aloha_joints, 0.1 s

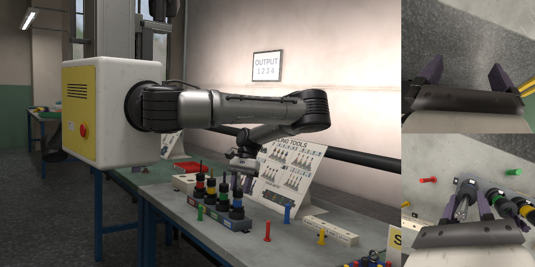R joints 92 30 -113 108 104 -82 -128, 410 -132 128, -35 -14 -92, -37 93 0, 35. L joints -20 53 12 144 60 -110 38, 256 368 118, 0 0 -100, 0 -100 0, 94. Torso joints 350. Base. Camera -395 -918 458, 62 78 -13, 78 -62 4
[-0.343, 0.931, 0.203, 2.511, 1.040, -1.928, 0.663, 1.00, 1.610, 0.523, -1.970, 1.879, 1.809, -1.433, -2.239, 0.38, 0.350, 0.000, 0.000, 0.000]

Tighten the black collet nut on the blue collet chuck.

[-0.342, 0.931, 0.203, 2.511, 1.040, -1.929, 0.663, 1.00, 1.608, 0.529, -1.967, 1.879, 1.814, -1.427, -2.212, 0.25, 0.350, 0.000, 0.000, 0.000]
